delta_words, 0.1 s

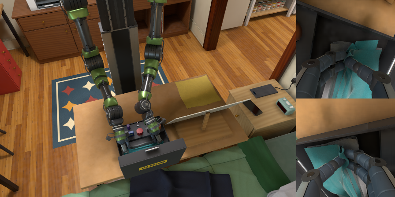R -163 1166 576, 22 94 -27, -9 29 95, 0, tips 0 -8 146, 12 5 147, -12 4 148. L 12 1165 628, 21 95 -23, 45 -30 -84, 0, tips 0 7 144, 12 -7 145, -12 -8 145. Base. Camera 1198, -3 77 63, 100 4 0

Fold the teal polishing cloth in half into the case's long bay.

R left 2 up 5 away 3 tipaway 4 cw 1 tipleft 1t500514494i500490495m500488494 L right 1 up 5 away 3 tipaway 4 ccw 1 tipleft 1t500493497i500506498m500505498 B500500500
